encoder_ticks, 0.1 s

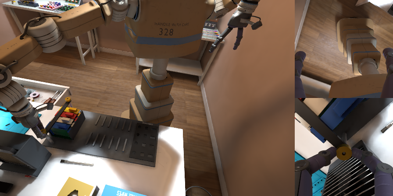R joints 46 71 -47 37 -80 -8 37, 259 -685 119, -1 0 -100, 97 23 -1, 20, tips 0 -18 145, 0 18 146. L joints 143 20 -103 119 -68 45 -77, 281 144 438, 0 0 -100, 0 -100 0, 126, tips 0 75 146, 0 -74 147. Torso joints 571. Base. Camera 682 -431 689, -61 33 -72, 38 92 11
2570,2854,1513,2471,1143,1952,2469,20,0,-18,145,0,18,146,3673,2272,875,3406,1269,2562,1168,126,0,75,146,0,-74,147,571,0,0,2048

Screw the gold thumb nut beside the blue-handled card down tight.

2580,2851,1502,2461,1144,1954,2435,5,0,-14,144,0,12,145,3673,2272,875,3405,1269,2562,1168,126,0,75,146,0,-74,147,571,0,0,2048
